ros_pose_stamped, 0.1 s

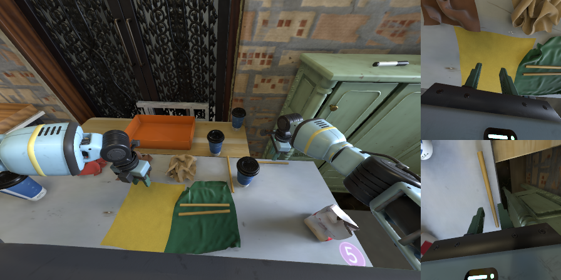R 627 -290 70, -1 1 -100, 100 1 -1, 30. L 414 284 129, 0 0 -100, -13 -99 0, 40. Base. Head 3 45. Camera 161 4 630, 71 4 -71, 5 -100 0
right_pose: {position: {x: 0.6268, y: -0.2902, z: 0.0700}, orientation: {x: -0.705, y: -0.709, z: 0.000, w: 0.006}}
right_gripper: {position: 0.0300}
left_pose: {position: {x: 0.4142, y: 0.2841, z: 0.1293}, orientation: {x: 0.998, y: -0.064, z: 0.000, w: 0.001}}
left_gripper: {position: 0.0401}
base: {forward: 0.0000, left: 0.0000, turn_left: 0.000}
head: {pan: 0.054, tilt: 0.786}

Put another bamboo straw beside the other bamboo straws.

right_pose: {position: {x: 0.6277, y: -0.2891, z: 0.0470}, orientation: {x: -0.708, y: -0.706, z: 0.000, w: 0.006}}
left_pose: {position: {x: 0.4142, y: 0.2842, z: 0.1292}, orientation: {x: 0.998, y: -0.064, z: 0.000, w: 0.001}}
